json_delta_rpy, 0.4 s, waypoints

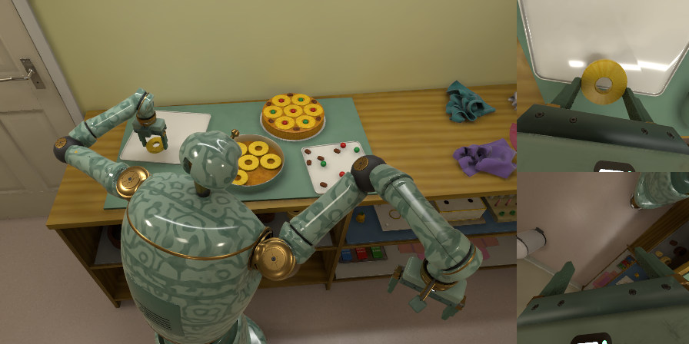R 179 -570 266, 1 0 -100, 0 100 0, 110. L 396 445 86, 0 1 -100, 34 -94 -1, 76. Base. Camera -284 -445 1078, 57 35 -75, 51 -86 -2

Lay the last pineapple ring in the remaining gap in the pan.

{"right": {"position": {"x": 0.2, "y": -0.2, "z": -0.1}}, "left": {"position": {"x": 35.1, "y": -145.5, "z": -0.7}, "rotation": {"roll": -0.7, "pitch": 0.0, "yaw": 14.5}, "grip": 0.67}, "base": {"forward": 0.0, "left": 0.1, "turn_left": 0.0}}
